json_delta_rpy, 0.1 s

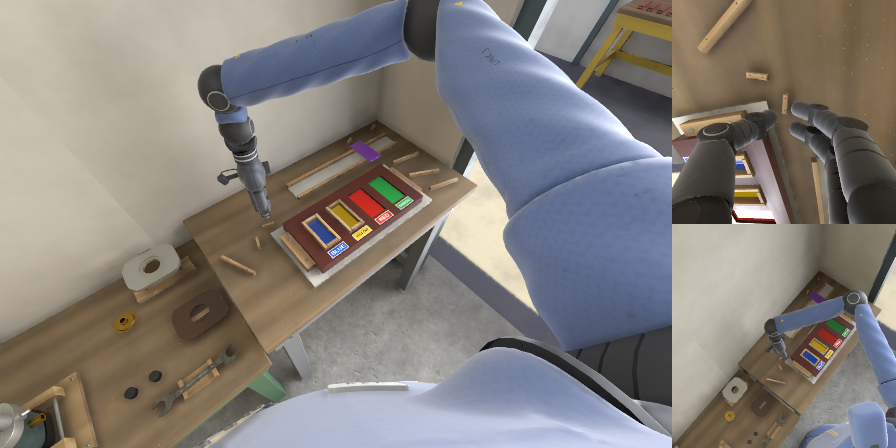R 715 69 81, -12 -3 -99, 98 18 -13, 17, tips 0 -20 176, 15 19 178, -15 19 178. Base. Head -13 53. Camera 131 -19 745, 58 -13 -80, -23 -97 0

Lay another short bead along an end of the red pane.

{"arm": {"position": {"x": -0.1, "y": -0.3, "z": -1.1}}}
